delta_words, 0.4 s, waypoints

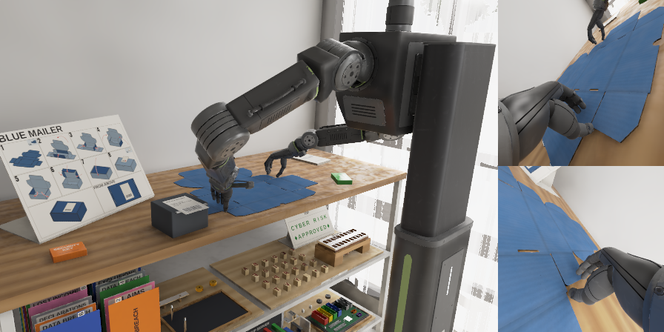R 108 470 1557, -23 97 6, -94 -24 26, 25, tips 13 21 104, 17 59 105, 4 59 105, -10 60 102, -23 61 92. L -63 469 1202, -2 97 24, 7 24 -97, 27, tips 12 -19 105, 17 -59 105, 3 -59 105, -10 -59 102, -23 -61 92. Base. Camera 487, 1 27 96, 100 -2 0

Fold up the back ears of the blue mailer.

R right 45 down 2 away 35 tipaway 0 open 1t500498500i500499500m500500500r500500500l500500500 L right 44 down 2 away 39 close 1t500499500i500500500m500499500r500500500l500500500 B500500500
